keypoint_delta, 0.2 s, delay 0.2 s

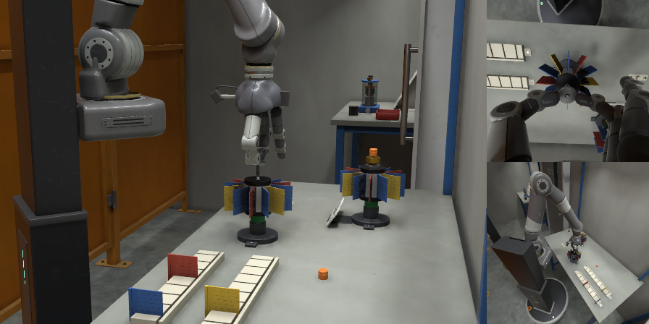R 32 264 1324, 0 100 0, 26 0 96, 26, tips 0 -26 158, 30 101 173, 0 23 161, -30 105 172. Base. Camera 1296, 0 20 98, 100 0 0

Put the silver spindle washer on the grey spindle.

R500519500504499514496499486t500503499i500500500m500495498r500506496 B500500500
